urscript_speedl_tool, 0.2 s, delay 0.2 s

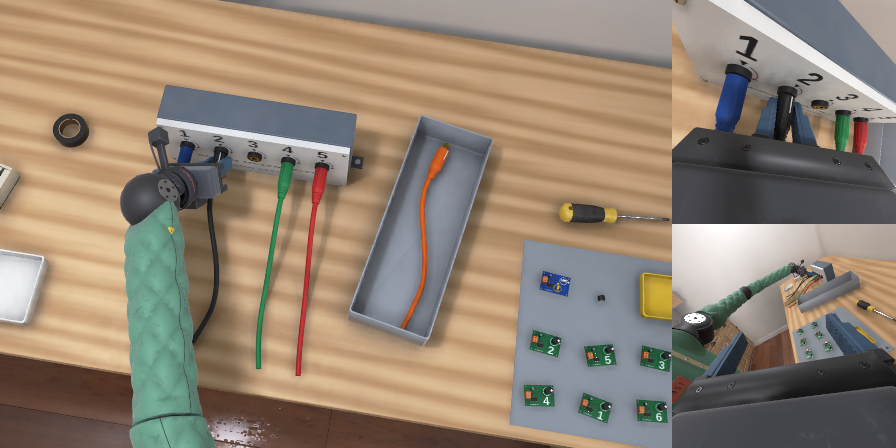R 811 942 121, -98 11 18, 21 30 93, 110. L -176 1201 538, 38 69 62, 92 -37 -15, 21. Camera 1280, 2 94 34, 100 -2 0

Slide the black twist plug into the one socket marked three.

speedl(in_tool([0.000, 0.000, 0.000, 0.00, 0.00, 0.00]), a=5) # right
rq_move(0) # right
speedl(in_tool([-0.002, 0.001, -0.005, -0.26, -0.01, -0.18]), a=5) # left
rq_move(232) # left
